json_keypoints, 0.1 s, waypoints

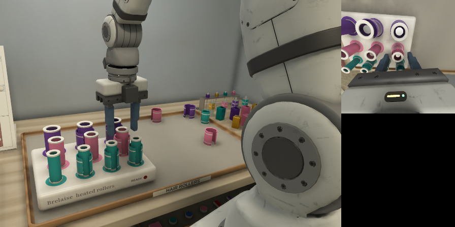R 480 -28 115, -1 0 -100, -5 -100 0, 52. Camera -19 276 376, 69 -63 -35, -66 -75 7
{"arm": {"points": [481.3, -28.3, 234.9, 482.0, 7.6, 114.8, 478.2, -64.5, 115.0]}}

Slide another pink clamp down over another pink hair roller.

{"arm": {"points": [476.7, -64.2, 284.9, 477.3, -28.1, 164.9, 473.5, -100.2, 164.9]}}
